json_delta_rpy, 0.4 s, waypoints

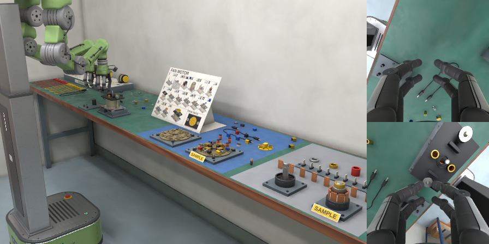R 405 29 136, 0 -1 -100, -79 -61 0, 13, tips 19 -14 147, 18 15 146, -18 15 147, -18 -15 146. L 462 318 108, 0 0 -100, 85 53 0, 23, tips 19 19 146, 18 -20 146, -18 -19 146, -18 19 146. Base. Camera -642 -2010 641, 60 74 -30, 78 -63 -2

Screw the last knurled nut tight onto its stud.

{"right": {"position": {"x": -5.9, "y": -15.2, "z": -0.1}, "rotation": {"roll": -0.1, "pitch": 0.1, "yaw": 55.5}, "grip": 0.09, "thumb": {"thumb_x": 0.0, "thumb_y": 0.2, "thumb_z": 0.1}, "index": {"index_x": 0.0, "index_y": -1.3, "index_z": 0.1}, "middle": {"middle_x": 0.0, "middle_y": -1.3, "middle_z": 0.1}, "ring": {"ring_x": 0.0, "ring_y": 0.4, "ring_z": 0.3}}, "left": {"position": {"x": -0.3, "y": -0.2, "z": -0.6}, "rotation": {"roll": 0.1, "pitch": 0.1, "yaw": -0.6}, "thumb": {"thumb_x": 0.7, "thumb_y": -0.2, "thumb_z": -0.2}, "index": {"index_x": 0.0, "index_y": 0.1, "index_z": 0.1}, "middle": {"middle_x": 0.0, "middle_y": 0.9, "middle_z": -0.1}, "ring": {"ring_x": 0.0, "ring_y": -0.4, "ring_z": 0.1}}}
